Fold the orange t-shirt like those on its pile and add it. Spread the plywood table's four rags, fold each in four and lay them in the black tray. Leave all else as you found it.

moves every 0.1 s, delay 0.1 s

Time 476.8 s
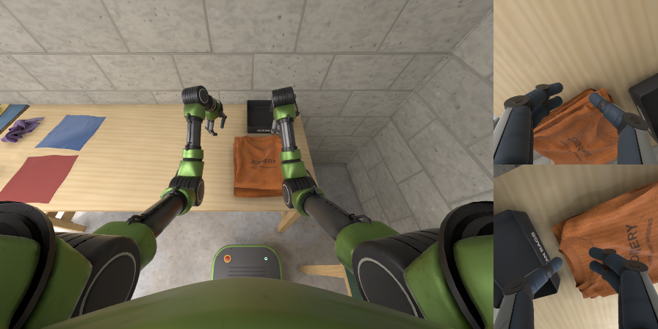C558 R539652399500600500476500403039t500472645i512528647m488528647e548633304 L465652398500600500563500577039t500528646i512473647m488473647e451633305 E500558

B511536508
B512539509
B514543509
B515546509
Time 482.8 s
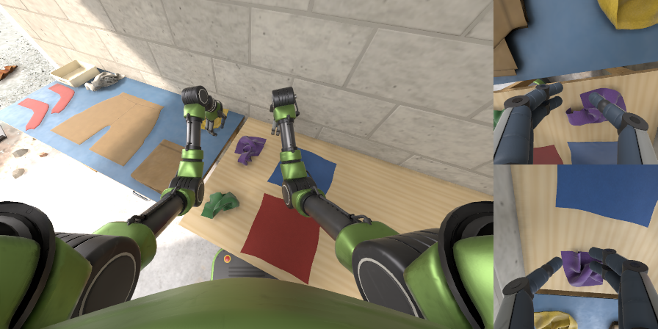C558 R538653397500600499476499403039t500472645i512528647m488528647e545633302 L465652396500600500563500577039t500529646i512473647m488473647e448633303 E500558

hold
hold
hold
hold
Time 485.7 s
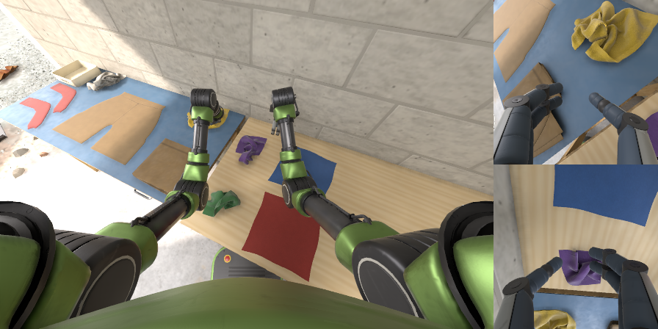C558 R539652399500600500476500403039t500472645i512528647m488528647e547633304 L450646404449579536586542529039t500529646i512473647m488473647e453635303 E500558

L498478509501535534500
L503477508499537534500
L508478507497537534500
L512479505495538534500
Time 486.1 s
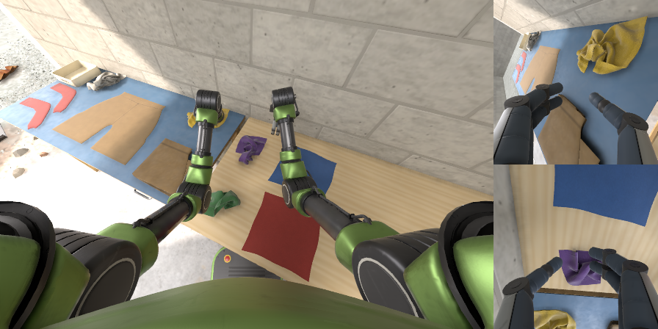C558 R539652399500600500476500403039t500472645i512528647m488528647e547633304 L449639407442558558571570500039t500529646i512473647m488473647e456636301 E500558

L516482503493539535500
L520485502491539534500
L524490501489539534500
L528495500487540533500
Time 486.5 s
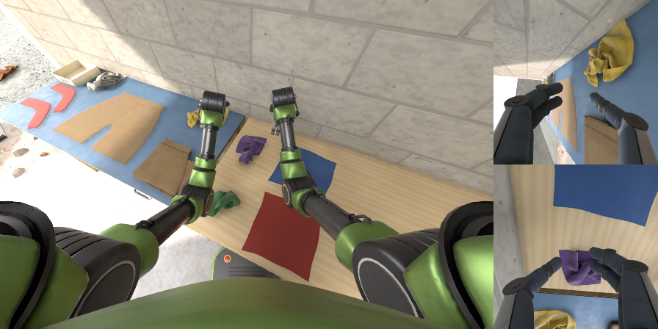C558 R539652399500600500476500403039t500472645i512528647m488528647e547633304 L453633410452542577535590472039t500529646i512473647m488473647e458638299 E500558

L530501500485540532500
L532507500484541530500
L534513500482541529500
L535518500481542528500
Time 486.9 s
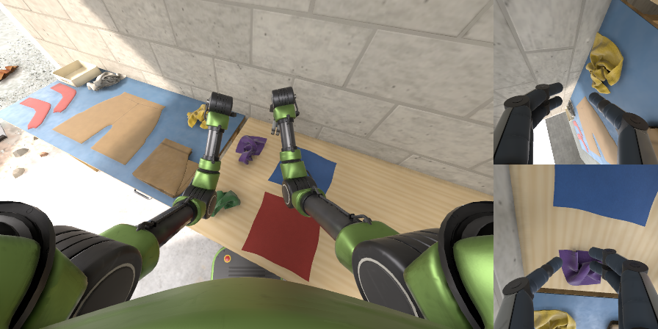C558 R539652399500600500476500403039t500472645i512528647m488528647e547633304 L463632410474541587486588454039t500529646i512473647m488473647e460638298 E500558

L535523500479542527500
L534528499478542525500
L532531498477541524500
L529532497477540522500
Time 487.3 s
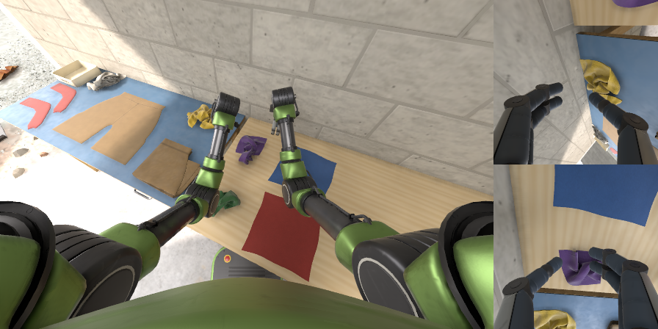C558 R539652399500600500476500403039t500472645i512528647m488528647e547633304 L476640411502558581437563456039t500529646i512473647m488473647e463636300 E500558

L526533494477540521500
L522533492477539520500
L518531490477537518500
L514529488477535517500
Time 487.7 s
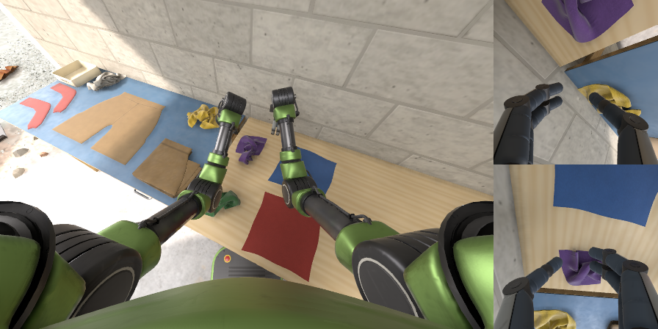C558 R539652399500600500476500403039t500472645i512528647m488528647e547633304 L483650409516576563412540474039t500529646i512473647m488473647e465633303 E500558

L510526487478533516500
L507524486479531514500
L504520485481529513500
L502518485482527512500
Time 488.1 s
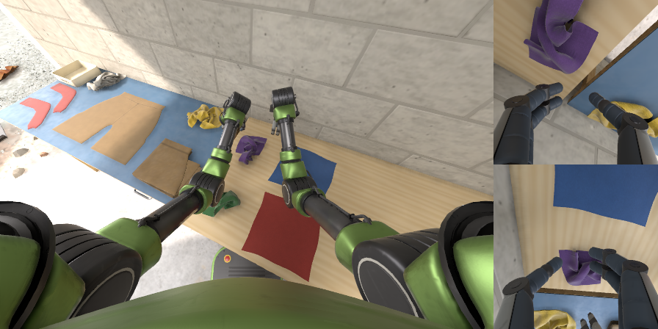C558 R539652399500600500476500403039t500472645i512528647m488528647e546633304 L488660405519593532402518504039t500529646i512473647m488473647e467628307 E500558

L500514486484524511500
L499512488485522509500
L498509489487519508500
L497507491489516507500
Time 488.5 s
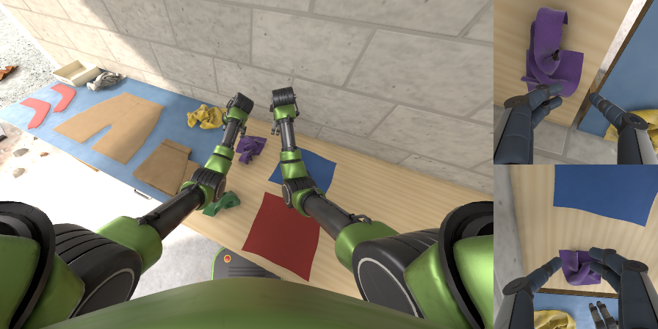C558 R539652399500600500476500403039t500472645i512528647m488528647e546633304 L488665400514598513404510525039t500529646i512473647m488473647e469626309 E500558

L497505492491513506500
L497504493492510504500
L498502494495507503500
L499501496497504502500
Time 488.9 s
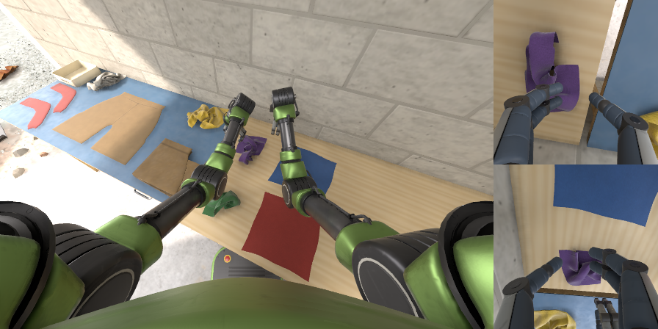C558 R539652399500600500476500403039t500472645i512528647m488528647e546633304 L487667398508600500408507540039t500529646i512473647m488473647e469625310 E500558

hold
hold
hold
L500503498t500499500i500501500m500501500
L500508497500499500500
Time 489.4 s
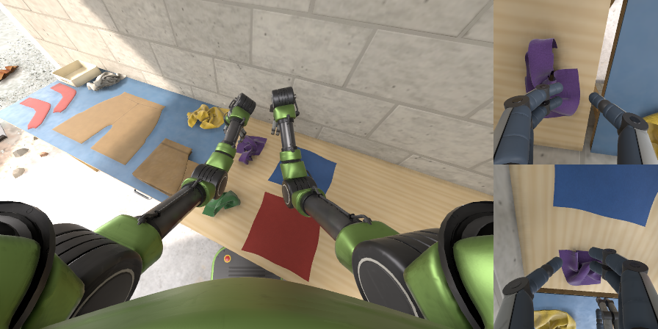C558 R539652399500600500476500403039t500472645i512528647m488528647e546633304 L487668397506600497410507543039t500529646i512473647m488473647e470624310 E500558

L501515496500497500500t500495499i500504499m500504499
L502520496500496500500t500496500i500504500m500504500
L502523495500495500500t500492498i500506499m500506499
L502524495500495500500t500498500i500502500m500502500
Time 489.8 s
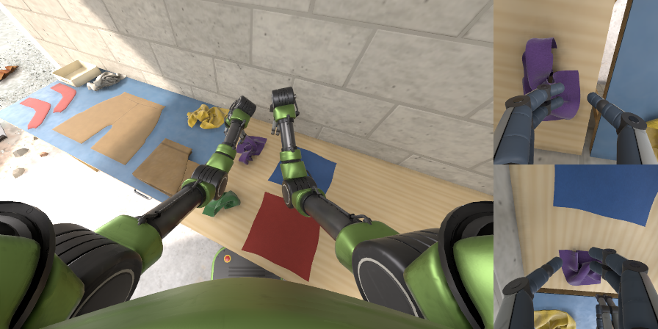C558 R539652399500600500476500403039t500472645i512528647m488528647e547633304 L487672396506600497409507541033t500525645i512475646m488475646e470625310 E500558

L502525495500495500500t500496499i500503499m500504499
L502526496t500501501i500499500m500500501
L501526497i500500501
L501526497t500502501
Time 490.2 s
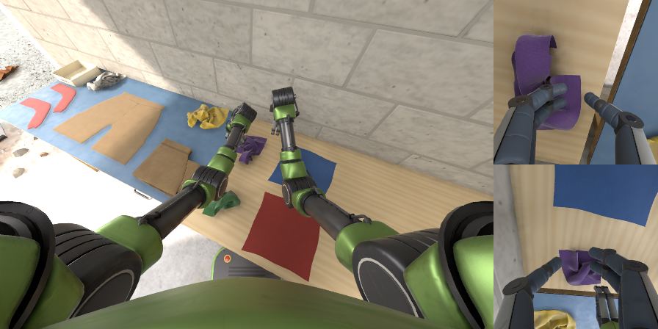C558 R539652399500600500476500403039t500472645i512528647m488528647e546633304 L488681395506600497407507536026t500522645i512478646m488479647e470625309 E500558

L500522498500499500500
L500517498
L500510498
hold
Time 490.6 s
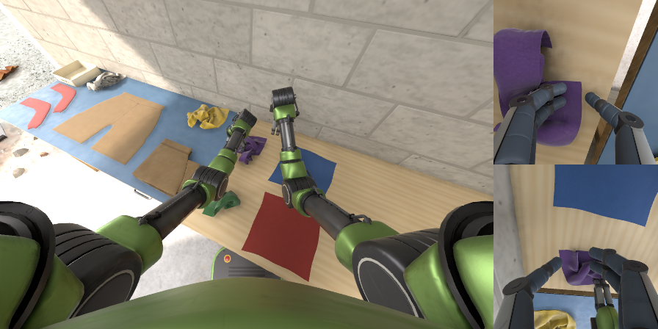C558 R539652399500600500476500403039t500472645i512528647m488528647e546633304 L488687395506600497407507535028t500523646i512478647m488478647e470625309 E500558

Lm500500499
hold
hold
hold
Lt500499500i500503499m500501500
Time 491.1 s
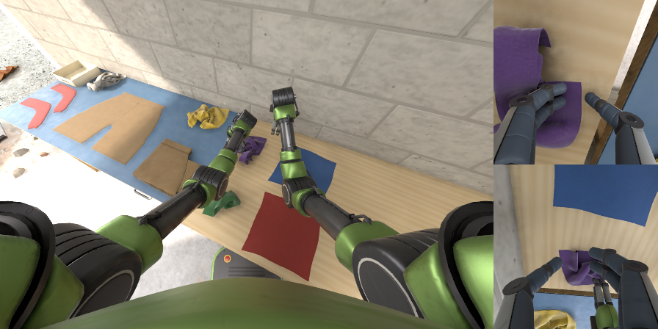C558 R539652399500600500476500403039t500472645i512528647m488528647e547633304 L488688395506600498406506535027t500522645i512478647m488478646e470625310 E500558

Lt500493498i500507498m500506499
L501503498t500486495i500512496m500511497
Lt500483494i500513496m500513496
L501501498500500499500t500489496
Lt500510504i500491503m500493503
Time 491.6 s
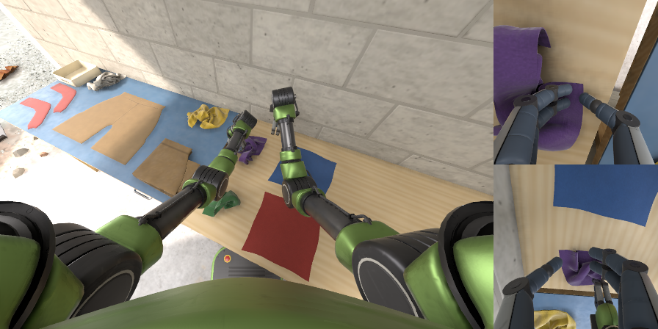C558 R539652399500600500476500403039t500472645i512528647m488528647e547633304 L488689395506600497406506535006t500511641i512488644m488487644e471625309 E500558

Lt500512506i500491504m500492504
Lm500491504
L500501498t500507503i500496502
Lt500505502i500499500m500499500
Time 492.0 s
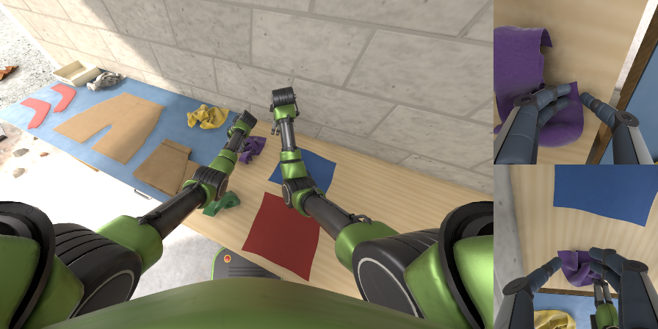C558 R539652399500600500476500403039t500472645i512528647m488528647e546633304 L488688395507600498406507535015t500515644i512483646m488483647e470625309 E500558

Lt500499500i500504499m500505499
Lt500492497i500509497m500510497
Lt500486494i500513495m500514495
Lt500487494i500511495m500512495
